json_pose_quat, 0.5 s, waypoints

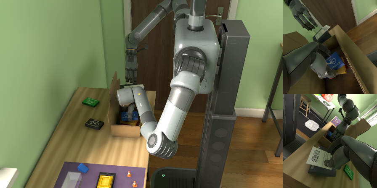R 347 -228 138, 0 0 -100, -4 100 0, 28, tips 17 24 124, 25 68 125, 6 69 124, -15 69 121. L 340 1 58, 0 -1 -100, -12 99 -1, 50, tips 16 -11 123, 26 -78 125, 6 -77 124, -15 -76 121. Base. Camera 162 1159 995, 8 -82 -57, -100 -10 0
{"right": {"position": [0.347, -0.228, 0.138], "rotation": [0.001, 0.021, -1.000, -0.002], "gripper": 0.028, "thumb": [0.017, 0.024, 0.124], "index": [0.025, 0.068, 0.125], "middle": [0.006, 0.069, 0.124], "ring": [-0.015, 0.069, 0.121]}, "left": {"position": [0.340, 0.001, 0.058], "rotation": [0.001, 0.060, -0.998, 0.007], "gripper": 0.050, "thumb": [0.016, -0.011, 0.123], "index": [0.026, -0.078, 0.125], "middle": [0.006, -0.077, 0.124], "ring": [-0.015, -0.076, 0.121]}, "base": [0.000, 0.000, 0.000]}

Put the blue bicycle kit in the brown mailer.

{"right": {"index": [0.026, 0.068, 0.125]}, "left": {"position": [0.340, 0.001, 0.050], "rotation": [0.001, 0.060, -0.998, 0.008], "gripper": 0.055, "thumb": [0.017, -0.008, 0.123], "index": [0.026, -0.080, 0.125], "middle": [0.006, -0.079, 0.125], "ring": [-0.015, -0.080, 0.121]}}
